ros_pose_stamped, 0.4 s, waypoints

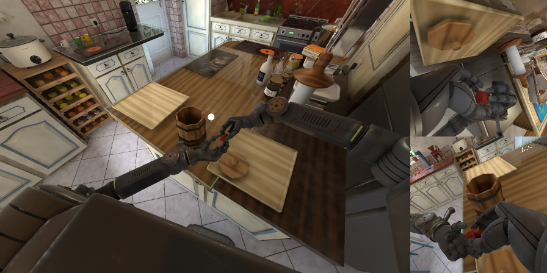R 459 53 192, -73 43 -53, 63 72 -30, 15, tips 13 23 105, 20 50 106, 5 50 105, -8 36 47, -18 35 43. L 445 61 182, 60 -50 63, -14 71 69, 36, tips 12 -15 105, 20 -64 105, 5 -64 105, -8 -33 56, -18 -33 50. Base. Head 18 52. Camera 125 24 611, 58 19 -79, 31 -95 0
right_pose: {position: {x: 0.4588, y: 0.0532, z: 0.1922}, orientation: {x: -0.375, y: -0.790, z: -0.040, w: 0.483}}
right_gripper: {position: 0.0149}
right_thumb: {thumb_x: 0.0126, thumb_y: 0.0227, thumb_z: 0.1047}
right_index: {index_x: 0.0199, index_y: 0.0500, index_z: 0.1058}
right_middle: {middle_x: 0.0050, middle_y: 0.0504, middle_z: 0.1049}
right_ring: {ring_x: -0.0083, ring_y: 0.0357, ring_z: 0.0470}
right_little: {little_x: -0.0184, little_y: 0.0350, little_z: 0.0427}
left_pose: {position: {x: 0.4452, y: 0.0609, z: 0.1823}, orientation: {x: 0.336, y: 0.270, z: 0.182, w: 0.884}}
left_gripper: {position: 0.0361}
left_thumb: {thumb_x: 0.0124, thumb_y: -0.0150, thumb_z: 0.1047}
left_index: {index_x: 0.0198, index_y: -0.0638, index_z: 0.1054}
left_middle: {middle_x: 0.0053, middle_y: -0.0637, middle_z: 0.1054}
left_ring: {ring_x: -0.0081, ring_y: -0.0334, ring_z: 0.0556}
left_little: {little_x: -0.0177, little_y: -0.0326, little_z: 0.0498}
base: {forward: 0.0000, left: 0.0000, turn_left: 0.000}
head: {pan: 0.312, tilt: 0.909}

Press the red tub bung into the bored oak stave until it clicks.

right_pose: {position: {x: 0.4586, y: 0.0533, z: 0.1923}, orientation: {x: -0.375, y: -0.790, z: -0.040, w: 0.483}}
right_gripper: {position: 0.0004}
right_thumb: {thumb_x: 0.0145, thumb_y: 0.0386, thumb_z: 0.0999}
right_index: {index_x: 0.0182, index_y: 0.0412, index_z: 0.1028}
right_middle: {middle_x: 0.0046, middle_y: 0.0428, middle_z: 0.1014}
right_ring: {ring_x: -0.0084, ring_y: 0.0358, ring_z: 0.0467}
right_little: {little_x: -0.0181, little_y: 0.0351, little_z: 0.0428}
left_pose: {position: {x: 0.4454, y: 0.0607, z: 0.1823}, orientation: {x: 0.336, y: 0.270, z: 0.181, w: 0.884}}
left_gripper: {position: 0.0249}
left_thumb: {thumb_x: 0.0124, thumb_y: -0.0210, thumb_z: 0.1047}
left_index: {index_x: 0.0198, index_y: -0.0588, index_z: 0.1054}
left_middle: {middle_x: 0.0053, middle_y: -0.0587, middle_z: 0.1054}
left_ring: {ring_x: -0.0082, ring_y: -0.0334, ring_z: 0.0557}
left_little: {little_x: -0.0180, little_y: -0.0331, little_z: 0.0493}
base: {forward: 0.0000, left: -0.0002, turn_left: 0.000}
head: {pan: 0.311, tilt: 0.907}
